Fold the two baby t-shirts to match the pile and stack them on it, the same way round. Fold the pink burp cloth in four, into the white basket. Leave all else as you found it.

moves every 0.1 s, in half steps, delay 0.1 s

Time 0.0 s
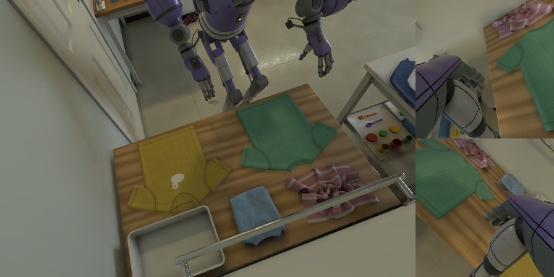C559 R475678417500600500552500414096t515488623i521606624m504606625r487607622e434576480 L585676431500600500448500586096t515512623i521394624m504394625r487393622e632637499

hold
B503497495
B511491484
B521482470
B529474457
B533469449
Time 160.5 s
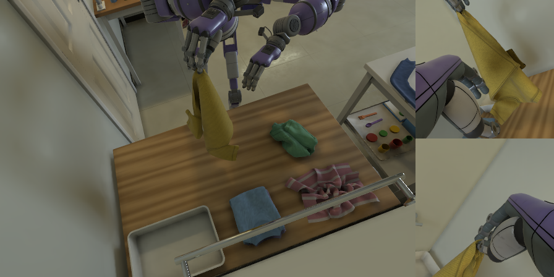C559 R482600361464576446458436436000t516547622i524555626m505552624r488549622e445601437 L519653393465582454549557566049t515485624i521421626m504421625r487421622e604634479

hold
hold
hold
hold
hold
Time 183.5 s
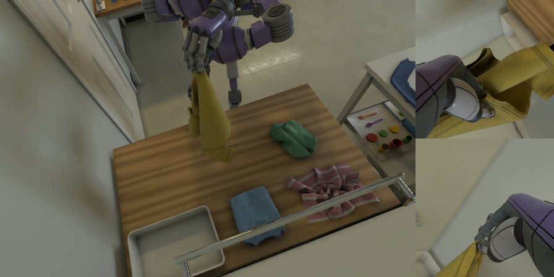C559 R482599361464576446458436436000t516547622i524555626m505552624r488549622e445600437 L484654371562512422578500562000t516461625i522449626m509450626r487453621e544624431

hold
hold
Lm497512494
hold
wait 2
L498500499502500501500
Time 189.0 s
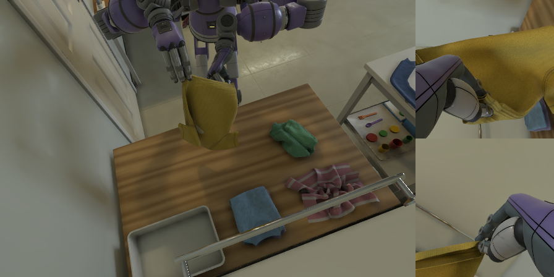C559 R471605360517584448527445421000t515547622i523554626m505553624r488548622e399614441 L499646377541561432576519562000t514459625i522449626m502453625r487453622e572622441

R487510500502476499500 L521480506511504520500
R489508501502476501500 L522478504511502520500
R487508500502476501500 L522476504511502520500
R487510502504478501500 L521476506510502522500
R485512502504480501500 L523474507512502522500e533492529
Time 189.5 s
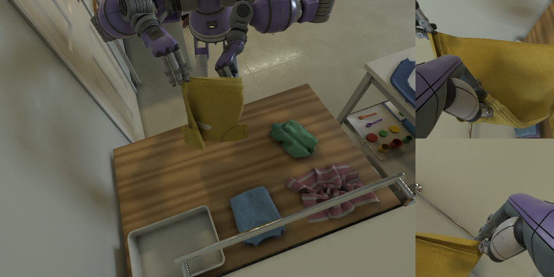C559 R469608361528585455545447428000t515547622i523554626m504553624r488548622e395617442 L504641379527573437574526562000t514458625i522449626m502453625r487452622e580622447

R486512504502480501500 L525470506513502525500
R484514504502480501500 L525468506513502525500
R486514506503480503500 L523468507511502524500r501506497
R486514506503482503500 L523468507511502524500
R487514509501484502500 L524470505511502524500
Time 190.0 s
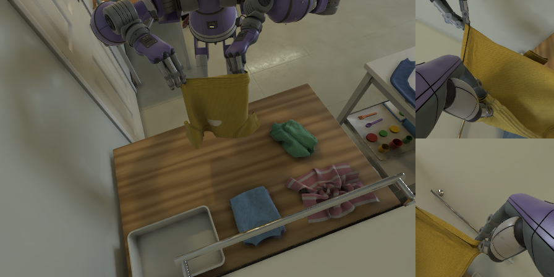C559 R466611362535586463558449437000t515547622i523554626m504552624r488548622e393621442 L509633381508583445569535563000t514459625i522449626m502452626r487451622e587621454

R486514511500484500500 L522472504511504524500
R488514513500486500500 L519472508511502524500
R487512517500488500500 L515472511511502524500
R485514521501488502500 L512476514510502524500
R485516521501488502500 L512476516510502524500
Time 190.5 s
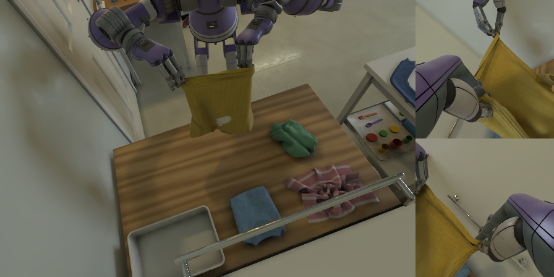C559 R464615366540586468567449446000t515547622i523554626m504552624r488548622e391626443 L512625384487588454563543564000t514458625i522449626m502452626r487451622e592622459

R487516521502490501500i497483492 L511478518510502522500
R487514521502492501500 L510482516509502519500
R488510517499494502500 L507486512506500514500
R490506512 L506490508503500509500
R491504503e491498508
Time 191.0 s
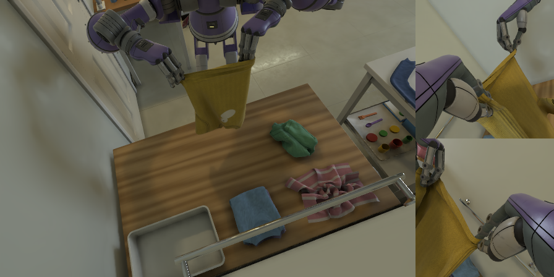C559 R462618372542586472572449452000t516548621i525555626m504552624r488548622e387629445 L512620389469587461557550566000t514458625i522449626m502452626r487451622e595624463

R494504500502500501500e494494505
hold
L506500500500496500500
hold
hold
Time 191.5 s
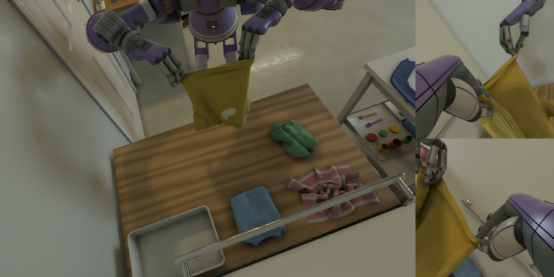C559 R462619373543586472572449453000t516548621i525555626m504552624r488548622e386629446 L512619390467586462556551565000t514458625i522449626m502452626r487451622e595624463

hold
hold
hold
hold
hold
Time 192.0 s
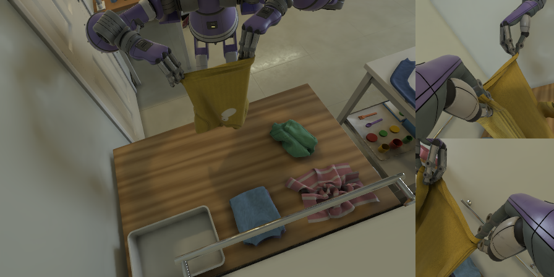C559 R462619373543586472572449453000t516548621i525555626m504552624r488548622e386629446 L512619390467586462556551565000t514458625i522449626m502452626r487451622e596624463

hold
hold
hold
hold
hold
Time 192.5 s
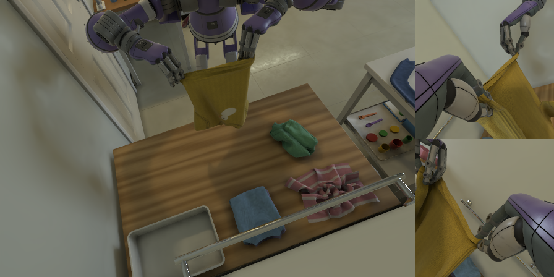C559 R462619373543586472572449453000t516548621i525555626m504552624r488548622e386629446 L512619390467586462556551565000t514458625i522449626m502452626r487451622e596624463

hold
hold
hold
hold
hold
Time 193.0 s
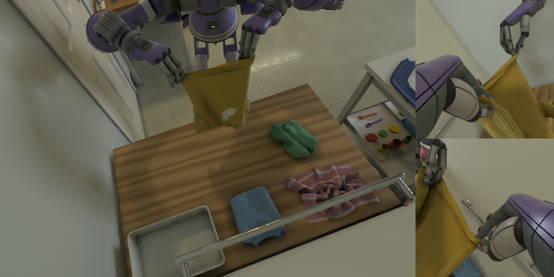C559 R462619373543586472572449453000t516548621i525555626m504552624r488548622e386629446 L512619390467586462556551565000t514458625i522449626m502452626r487451622e596624463

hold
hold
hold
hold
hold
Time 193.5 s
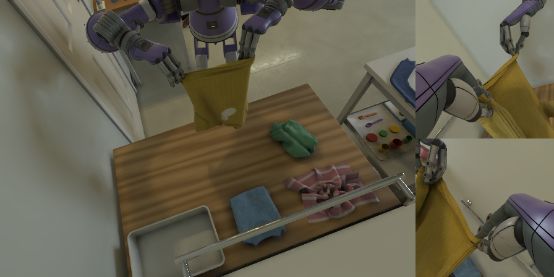C559 R462619373543586472572449453000t516548621i525555626m504552624r488548622e386629446 L512619390467586462556551565000t514458625i522449626m502452626r487451622e596624463

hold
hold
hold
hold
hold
